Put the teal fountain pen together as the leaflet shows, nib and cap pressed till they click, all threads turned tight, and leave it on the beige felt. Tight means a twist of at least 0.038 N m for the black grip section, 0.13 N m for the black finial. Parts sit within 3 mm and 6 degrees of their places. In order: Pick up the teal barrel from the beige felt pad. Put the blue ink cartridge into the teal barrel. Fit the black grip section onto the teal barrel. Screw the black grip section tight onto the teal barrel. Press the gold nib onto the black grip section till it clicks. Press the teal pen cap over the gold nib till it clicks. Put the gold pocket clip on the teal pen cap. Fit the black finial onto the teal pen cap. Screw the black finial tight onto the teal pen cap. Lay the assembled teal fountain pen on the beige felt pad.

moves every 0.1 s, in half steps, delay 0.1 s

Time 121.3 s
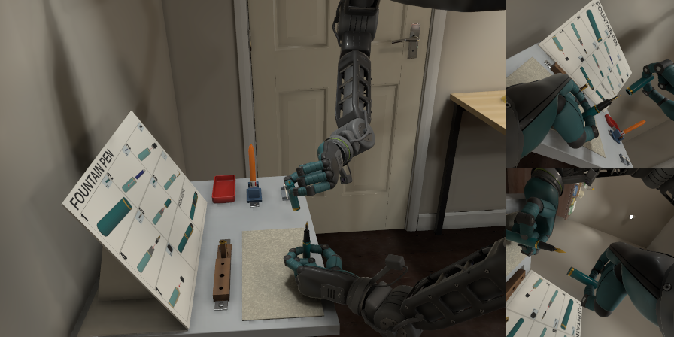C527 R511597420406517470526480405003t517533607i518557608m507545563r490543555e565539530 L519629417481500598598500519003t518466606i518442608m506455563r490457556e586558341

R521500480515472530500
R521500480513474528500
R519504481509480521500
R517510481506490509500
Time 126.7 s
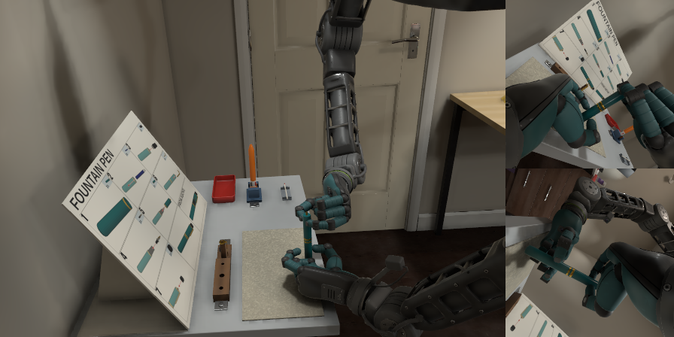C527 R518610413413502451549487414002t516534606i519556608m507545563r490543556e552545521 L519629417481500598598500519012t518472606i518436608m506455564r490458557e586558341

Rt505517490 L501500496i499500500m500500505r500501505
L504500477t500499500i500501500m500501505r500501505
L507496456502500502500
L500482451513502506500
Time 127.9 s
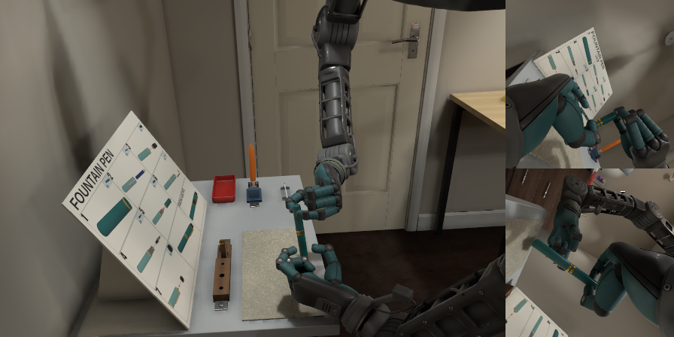C527 R513604412413502451549487414002t519533606i519556608m507545563r490543556e551543524 L517618404485475596598508517014t517474606i517433607m506456574r490459566e581558336

Rt501517491
hold
hold
hold
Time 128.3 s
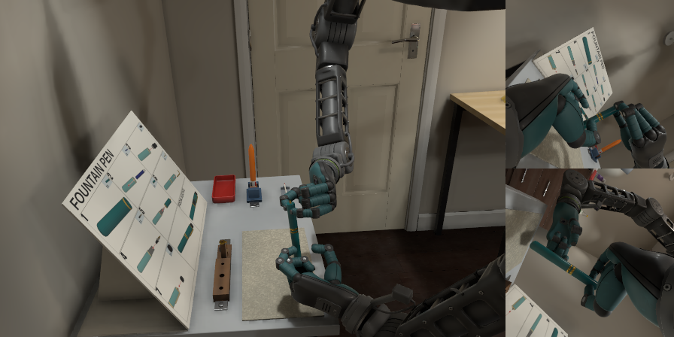C527 R511603412413502451549487414002t517533607i519556608m507545563r490543556e549543524 L517618404485475596598508517014t517474606i517433607m506456574r490459566e581558336

hold
Li500499501
Lt513493503i499493504m500501504r500501502
Lt536477500i499469510m499491530r499500518
Lt546458489i504443501m497449551r497477546
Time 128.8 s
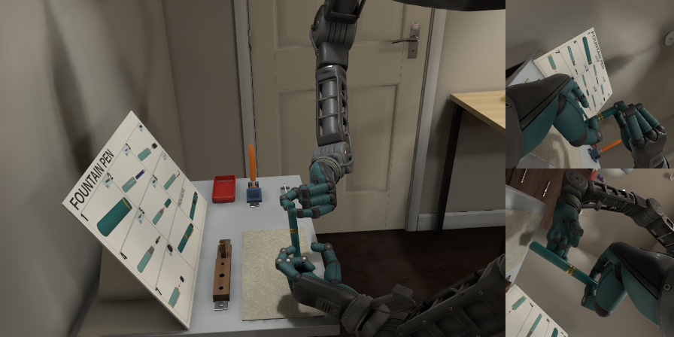C527 R511603412413502451549487414002t517533607i519556608m507545563r490544556e549543524 L517618404485475596598508517013t525470609i517427611m506457577r490460568e581558336

Lt534446475i508442490m498404531r494426547
Lt506445467i508459481m499407499r493400512
Lt490461474i506482486r495423484
Lt494482485i503496496m501480484r499471484
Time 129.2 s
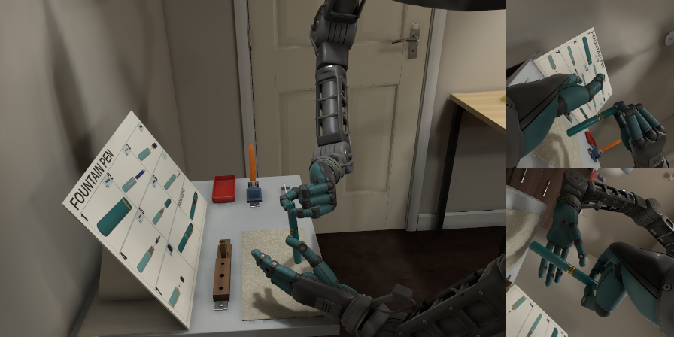C527 R511603412413502451549487414002t517533607i519556608m507545563r490544556e549543524 L517618404485475596598508517034t570416587i523365605m504369620r484391620e581558336

Lt494495496i501509506m501496496
Lt500502502i499530514m501517509r501511508
Lt502504505i498548508m500545514r503532512
Lt505506506i498544499m500556504r503549505
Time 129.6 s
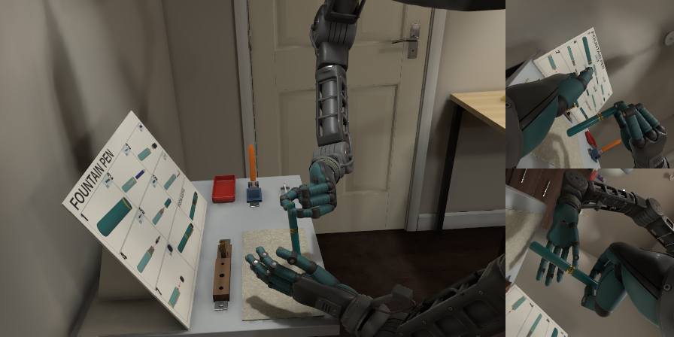C527 R511603412413502451549487414002t517533607i519556608m507545563r490543556e549543524 L517618404485475596598508517011t560398574i525381611m505363614r483368608e581558336

Lt504505504i499526494m500542494r503546495
Lt502503501i499510496m500520493r501525493
Lt501502501i500505497m500507496r500509496
Lr500503498
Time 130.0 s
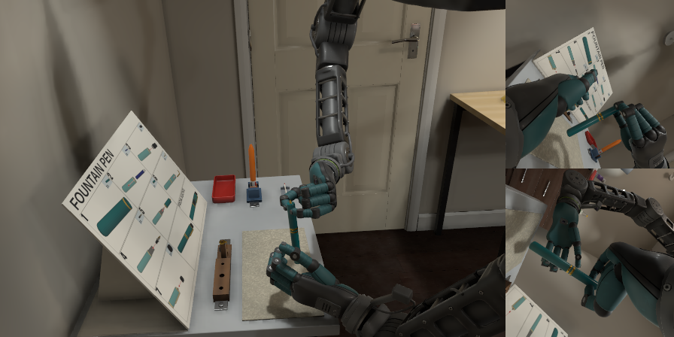C527 R511603412413502451549487414002t517533607i519556608m507545563r490544556e549543524 L517618404485475596598508517000t564404579i523418607m505414612r487419608e581558336

L498498502i500507494m500507495r501508493
R500500500505500503500 L493498521i500506495m500507495
R502500500509500507500 L489498542t498499500i500505496m500506496r500506496
R502500500511500508500 L485498555t500499500i500501501m500501501r500501501
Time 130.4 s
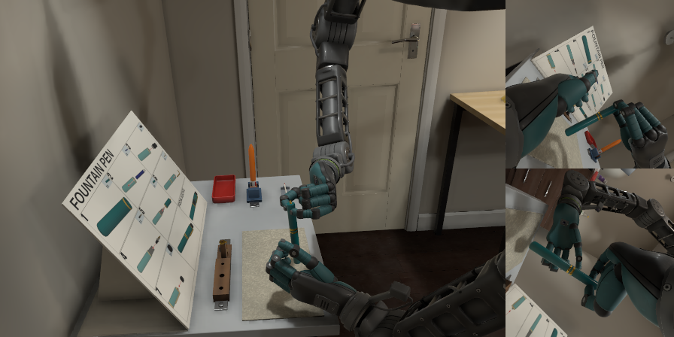C527 R511603412413502451549488414002t517533607i519556608m507545563r490544556e549543524 L516618405485475596598508517000t564405580i523424601m505421607r487426602e581558336

R502500500513500508500 L484500553r500500502
R500500498513500506500 L484500551t501500500
R500500498511500506500 L486498549
R500500500507500505500 L491498532
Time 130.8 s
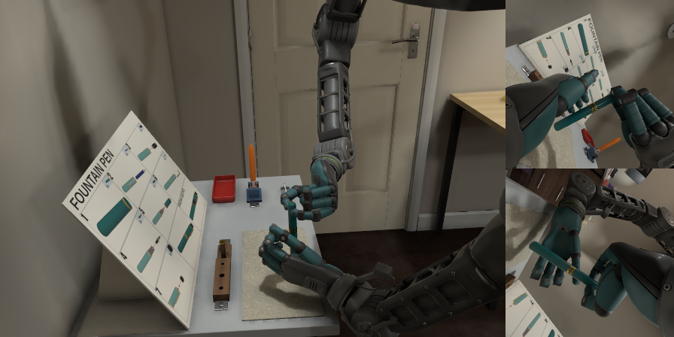C527 R511603411413502451549500413002t517533607i519556608m507545563r490544556e551542525 L513617418485475596598508517000t565404580i523425602m505422608r487428603e577560344

L498500511
hold
hold
hold
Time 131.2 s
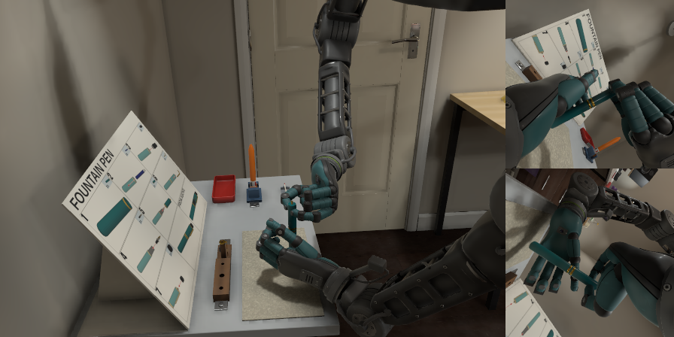C527 R511603411413501451549502413002t517533607i519556608m507545563r490544556e552542525 L512617420485475596598508517000t565404580i523425602m505422608r487428603e576560346

L504500512i499507496m500508496r500507496
L507500521i500504498m500505498r500504498
L510500523t499500500i500505497m500506497r500505497
L513500516i500506496m500506496r500505496
L516500510t499500500i500506495m500507495r500506496
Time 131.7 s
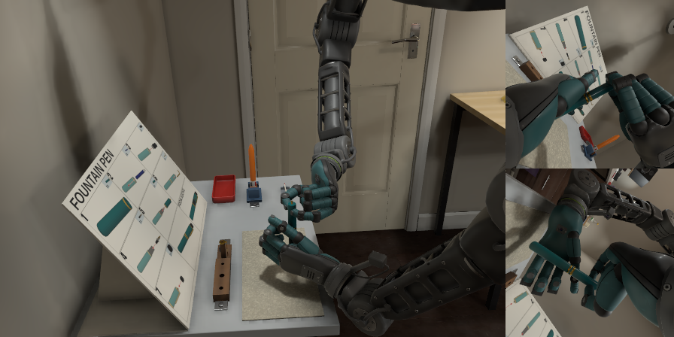C527 R511603411413501451549502413002t517533607i519556608m507545563r490544556e552542525 L513617424485475596598508517000t564404580i523430599m505428605r487433600e576560348

L517500505t497499499i500506495m500506495r501505496
L511500502t501501500i500499500m500500499r500501499
Li500498502m500498501r500499500
Lt502501501
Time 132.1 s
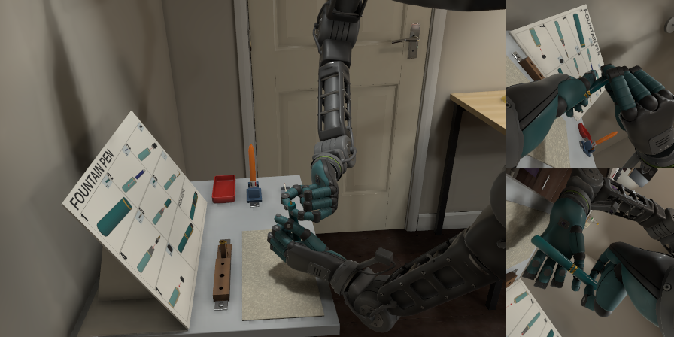C527 R511603411413501451549502413002t517533607i519556608m507545563r490543556e552542525 L516617425485475596598508517000t562403579i523437594m505435600r488439595e578560349

Lt502501500i500508490m500509489r500508489
Li500508490m500509489r500508489
Li499507490m501508489r501507489
Li499506490m501507488r501506489
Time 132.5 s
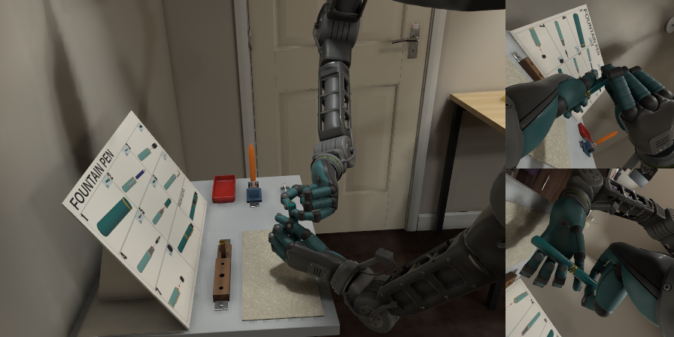C527 R511603411413501451549502413002t517533607i519556608m507545563r490543556e552542526 L516617425485475596598508517000t564404579i523441588m505440592r487444587e578560349

Li500500501m500507488r500506489
Lm500507488r500506488
Li500498503m500505490r500504490
Li500501498m500500499r500500499
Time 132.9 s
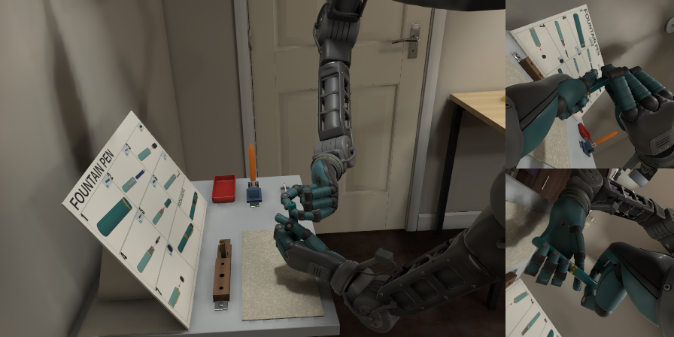C527 R511603411413501451549502413002t518533607i519556608m507545563r490543556e552542526 L516617425485475596598508517000t564404579i522445584m505448579r488451575e578560349

Li500502497m500500498r500500499
Li500503495m500500497r500500498
Li500503494
Li500503494m500500495r500500496
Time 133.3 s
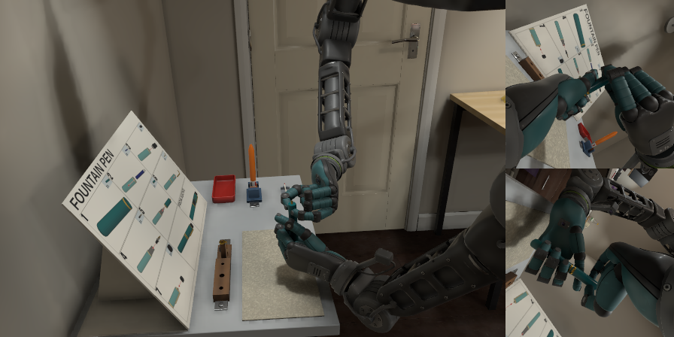C527 R511603411413501451549502413002t517533607i519556608m507545563r490543556e552542526 L516617425485475596598508517000t564404579i522445582m505450573r488453569e578560349

Li500502494m500500495r500500496
Li500502494m500500494r500500495
Li500501494m500499494r500499495
Li500501494m500499494r500499496
